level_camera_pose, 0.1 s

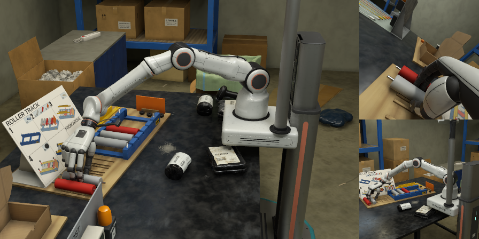R -385 933 1483, -7 97 -23, -29 -24 -93, 35, tips 21 40 176, 34 97 178, 9 97 178, -14 57 93, -30 56 84. Base. Camera 977, 0 42 91, 100 0 0
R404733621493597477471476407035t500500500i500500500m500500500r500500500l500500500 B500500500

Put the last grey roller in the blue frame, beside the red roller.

R404733621493597477471476407019t502523493i498488497m499489496r500500497l501501496
